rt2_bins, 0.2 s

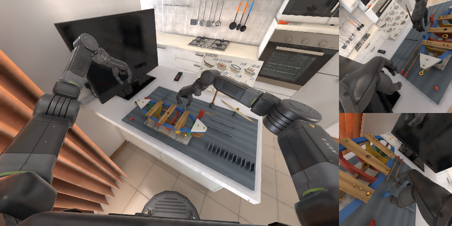R 581 -57 1023, -1 0 -100, 45 89 0, 28, tips 15 25 124, 24 68 125, 6 68 125, -10 40 65, -21 39 59. L 638 289 1134, 0 0 -100, -59 81 0, 25, tips 15 -27 124, 24 -66 125, 6 -67 125, -10 -41 66, -21 -39 60. Base. Head 3 47. Camera 74 6 1485, 68 3 -73, 5 -100 0

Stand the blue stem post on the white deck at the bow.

0 135 131 107 128 128 128 175 128 125 128 128 130 128 128 130 128 128 128 129 128 128 129 128 128 128 128 128 128 190 128 128 128 128 128 128 128 128 128 128 128 128 128 128 128 128 128 128 128 128
